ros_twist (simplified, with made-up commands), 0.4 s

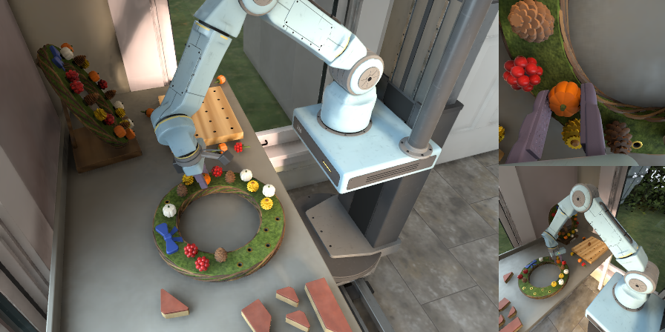R 535 113 47, -25 8 -96, 34 94 -1, 29. Base. Camera 644 758 724, -25 -68 -69, -94 34 0

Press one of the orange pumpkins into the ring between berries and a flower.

twist: {linear: {x: -0.002, y: 0.001, z: 0.000}, angular: {x: 0.00, y: 0.00, z: 0.00}}
gripper: {position: 0.044}
cmd_vel: {linear: {x: 0.000, y: 0.000}, angular: {z: 0.000}}
